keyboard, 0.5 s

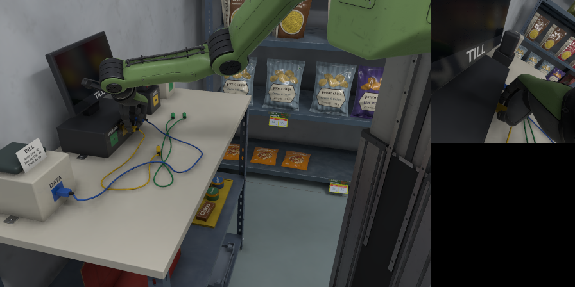R -251 491 977, -8 100 1, 29 1 96, 11, tips 13 34 124, 23 60 125, 5 61 125, -10 43 55. Base. Camera 539, 0 49 87, 100 0 0

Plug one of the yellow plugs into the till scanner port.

> a7 r2 k1 x11 thumb 0 1 -1 index 0 -1 0 middle -1 -2 0 B 0 0 -0.1
